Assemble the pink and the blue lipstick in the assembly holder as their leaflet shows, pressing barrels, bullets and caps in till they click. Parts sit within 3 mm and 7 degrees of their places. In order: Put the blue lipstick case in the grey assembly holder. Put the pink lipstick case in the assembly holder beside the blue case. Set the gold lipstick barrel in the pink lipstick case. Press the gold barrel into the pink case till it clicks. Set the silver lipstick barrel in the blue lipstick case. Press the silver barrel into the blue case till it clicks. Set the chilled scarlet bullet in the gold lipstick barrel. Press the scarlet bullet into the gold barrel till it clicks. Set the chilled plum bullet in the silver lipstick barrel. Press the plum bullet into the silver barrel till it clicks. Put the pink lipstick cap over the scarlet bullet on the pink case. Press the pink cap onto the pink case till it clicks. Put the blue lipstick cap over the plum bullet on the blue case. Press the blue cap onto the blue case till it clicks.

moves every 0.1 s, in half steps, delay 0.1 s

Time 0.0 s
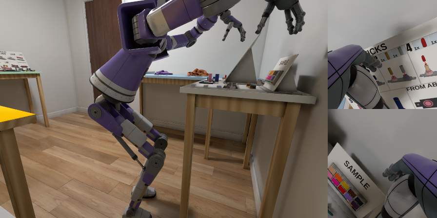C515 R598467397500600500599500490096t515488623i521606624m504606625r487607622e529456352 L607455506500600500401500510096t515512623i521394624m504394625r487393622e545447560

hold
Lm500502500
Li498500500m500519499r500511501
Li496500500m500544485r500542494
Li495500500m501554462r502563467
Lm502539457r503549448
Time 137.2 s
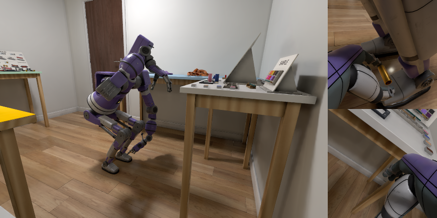C515 R495531472500600500590500457096t515488623i521606624m504606625r487607622e428529444 L423709598446577534551497586023t525462624i522391623m506456575r490460566e471604622

L491500495494488503500
L491500495496484502500
L493502495496486502500
L496502497496492500500
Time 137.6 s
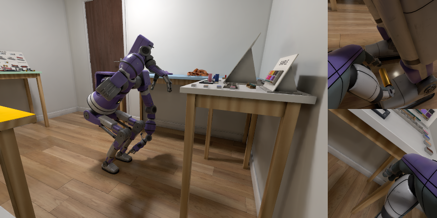C515 R495531472500600500590500457096t515488623i521606624m504606625r487607622e428529444 L422709596442577527543501590023t525462624i522391623m506456575r490460566e469604624

hold
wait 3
Li500501500
hold
Li500503501
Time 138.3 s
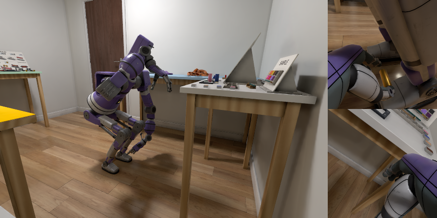C515 R495531472500600500590500457096t515488623i521606624m504606625r487607622e428529444 L421709596441577525541502591022t525462624i522392623m506456575r490460566e467604625

Li500506502
hold
Li500503501
Li500501500
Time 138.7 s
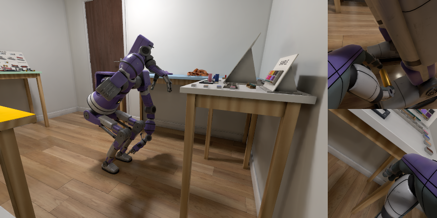C515 R495531472500600500590500457096t515488623i521606624m504606625r487607622e428529444 L421709596442577525541502591020t525462624i521398625m506456575r490460566e467604625

hold
Li500501500
Li500502500
Li500503500
Li500503500
Li500504501
Li500504501
Li500503500
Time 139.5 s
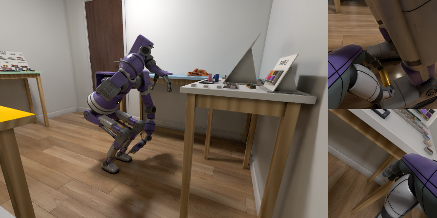C515 R495531472500600500590500457096t515488623i521606624m504606625r487607622e428529444 L421709596442577525541502591016t525462624i521405626m506456575r490460566e467604625

Lt500501501i500501500
Lt499500500
Lt498499500i500501500
Lt499500500
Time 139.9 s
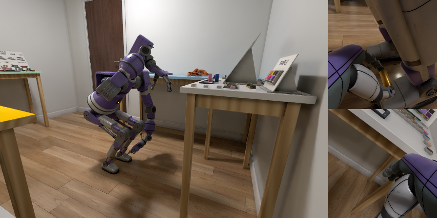C515 R495531472500600500590500457096t515488623i521606624m504606625r487607622e428529444 L421709596442577525541502591016t524462624i521406626m506456575r490460566e467604625

Li500502500
hold
L500498500t501500500
L502496500t499498499i499501499
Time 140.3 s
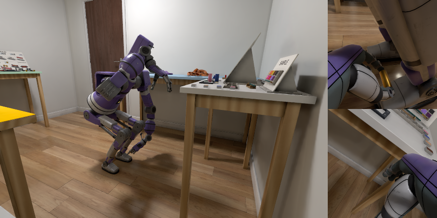C515 R495531472500600500590500457096t515488623i521606624m504606625r487607622e428529444 L421709596441577525541502591016t524463624i521407626m506456575r490460566e467604625

L506494499t497495498
L510490497i500501499
L513488494t499498499i501503500
L519484494t499498500i501506501
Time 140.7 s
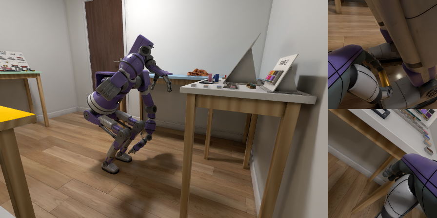C515 R495531472500600500590500457096t515488623i521606624m504606625r487607622e428529444 L423707595442577525541502591013t521460623i521407625m506456575r490460566e469603626

L528480495i501505502
L536476496
L540476495t499497499i499504501
L528484497t499496498i498505500
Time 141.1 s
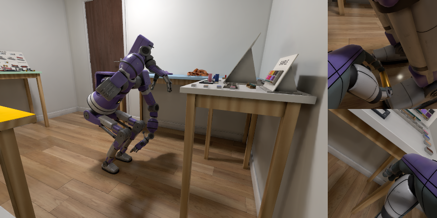C515 R495531472500600500590500457096t515488623i521606624m504606625r487607622e428529444 L430703594442577525542502591013t520461624i522409626m506456575r490460566e475600629

L510494499
Le505500493
hold
hold
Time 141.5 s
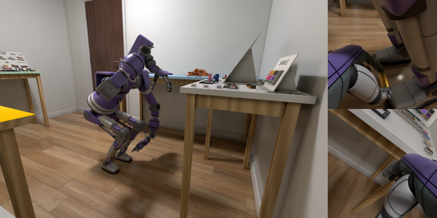C515 R495531472500600500590500457096t515488623i521606624m504606625r487607622e428529444 L432701594441577525541502591013t519461623i520409626m506456575r490460566e478599629

Lt497500501i501502500
Lt496499501i502502500
L500500500t496497500i502502500
Lt498495499
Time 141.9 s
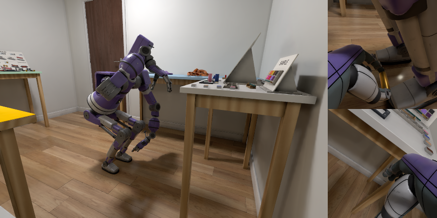C515 R495531472500600500590500457096t515488623i521606624m504606625r487607622e428529444 L432701594441577525541502591013t515462625i522410626m506456575r490460566e478599629

Lt498495498
Lt499498499i499503500
hold
hold
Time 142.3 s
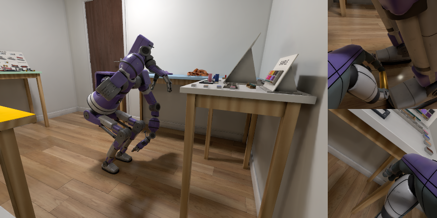C515 R495531472500600500590500457096t515488623i521606624m504606625r487607622e428529444 L432701594441577525541502591013t513461624i522409625m506456575r490460566e478599629

hold
L520490502
L543478503
L561470505
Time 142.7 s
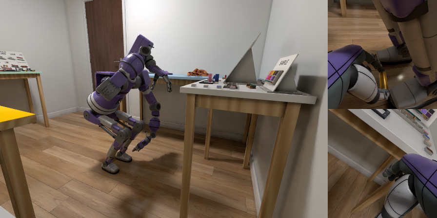C515 R495531472500600500590500457096t515488623i521606624m504606625r487607622e428529444 L437699594442577525542502591013t513461624i522410625m506456575r490460566e481597630

L571464507
L586458508
L592454507e548460514
L596450508498500496500e547454518
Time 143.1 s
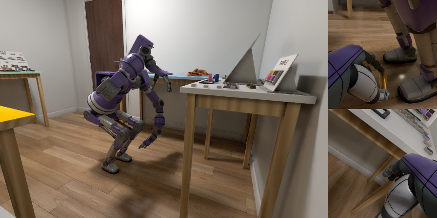C515 R495531472500600500590500457096t515488623i521606624m504606625r487607622e428529444 L454690595442577525541502591013t513461624i522410625m506456575r490460566e490589634

L592448509493498493500e538450528
L585442506493498491500
L583434502493498489500
L578424498493498489500
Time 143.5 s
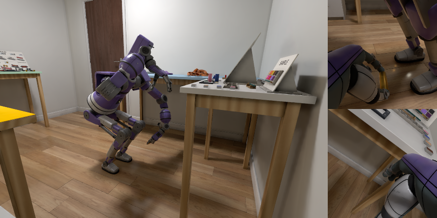C515 R495531472500600500590500457096t515488623i521606624m504606625r487607622e428529444 L472679596447582521541504591013t513461624i522410625m506456575r490460566e496580639

L568418496493498489500
L559412491491498489500e517434540
L551406488491498489500
L542402485493498491500
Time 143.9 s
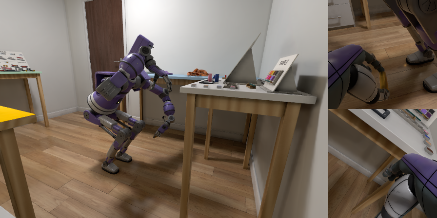C515 R495531472500600500590500457096t515488623i521606624m504606625r487607622e428529444 L486661595454588514540506592013t513461624i522410625m506456575r490460566e501567648

L534402484493498491500
L532398482493498489500
L528400482493498489500e491448529
L530400482491498491500e491450525
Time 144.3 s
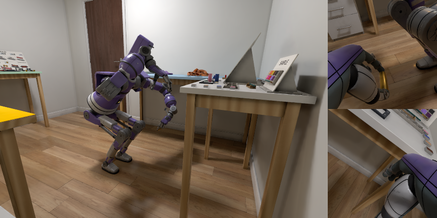C515 R495531472500600500590500457096t515488623i521606624m504606625r487607622e428529444 L494639591462592509539507592013t513461624i522410625m506456575r490460566e500553657

L530400482491498491500
L528398480493498491500
L528400480493498489500
L530402482491498489500
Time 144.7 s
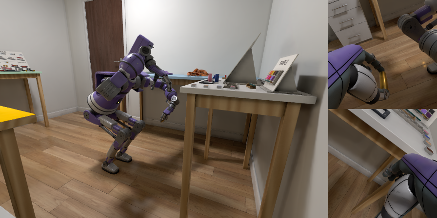C515 R495531472500600500590500457096t515488623i521606624m504606625r487607622e428529444 L502614586471596502538510592013t513461624i522410625m506456575r490460566e496542664

L530398482491500491500
L500500500500500500500
hold
L500500500
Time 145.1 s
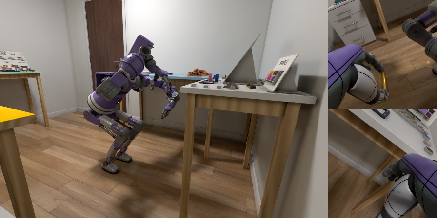C515 R495531472500600500590500457096t515488623i521606624m504606625r487607622e428529444 L503610585472596500539511592013t513461624i522410625m506456575r490460566e495541665

hold
hold
L500500500
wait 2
L500502498
L498506496
L497512492
L497516490
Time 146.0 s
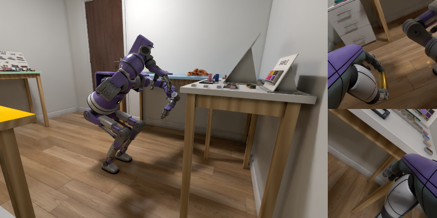C515 R495531472500600500590500457096t515488623i521606624m504606625r487607622e428529444 L502611584473596500538511592013t513461624i522410625m506456575r490460566e496541664

hold
hold
hold
hold
